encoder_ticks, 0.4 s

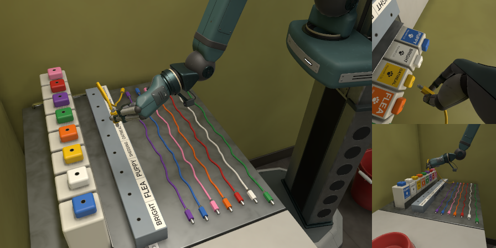R joints -22 46 109 -50 -69, 695 223 242, 87 -26 -41, 34 93 13, 3, tips 16 34 124, 16 58 126, 6 45 63. Torso joints 742. Base. Camera 636 862 726, -13 -76 -64, -99 16 1
1803,2572,3287,1477,1266,3,16,34,124,16,58,126,6,45,63,742,0,0,2048

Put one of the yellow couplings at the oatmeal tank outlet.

1803,2705,3049,1543,1164,0,18,56,116,20,37,116,6,45,63,742,0,0,2048
